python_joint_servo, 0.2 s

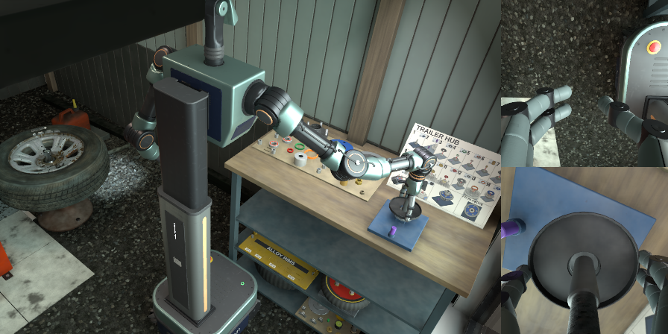R joints 23 53 52 46 -87 -55, 443 -670 936, 1 -2 -100, 89 45 0, 118, tips 0 -69 146, 12 66 147, -12 66 148. L joints -32 8 72 0 -41 89, 105 330 594, -2 12 -99, -8 -99 -12, 30, tips 0 24 145, 12 -23 147, -12 -23 147. Torso joints 821. Base. Camera -909 -865 2028, 64 46 -62, 61 -79 6
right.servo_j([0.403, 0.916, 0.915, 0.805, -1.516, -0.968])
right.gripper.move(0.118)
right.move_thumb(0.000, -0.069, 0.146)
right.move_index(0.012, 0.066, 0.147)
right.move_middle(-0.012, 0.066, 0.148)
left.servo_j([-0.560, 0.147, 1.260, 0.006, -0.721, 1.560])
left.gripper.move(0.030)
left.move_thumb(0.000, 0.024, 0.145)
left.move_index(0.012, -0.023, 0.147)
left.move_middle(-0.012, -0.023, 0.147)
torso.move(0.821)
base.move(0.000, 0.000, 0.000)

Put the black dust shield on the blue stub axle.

right.servo_j([0.415, 0.889, 0.865, 0.778, -1.478, -0.991])
right.gripper.move(0.103)
right.move_thumb(0.000, -0.051, 0.150)
right.move_index(0.012, 0.053, 0.150)
right.move_middle(-0.012, 0.051, 0.150)
left.servo_j([-0.559, 0.147, 1.258, 0.007, -0.719, 1.560])
left.move_thumb(0.000, 0.024, 0.146)
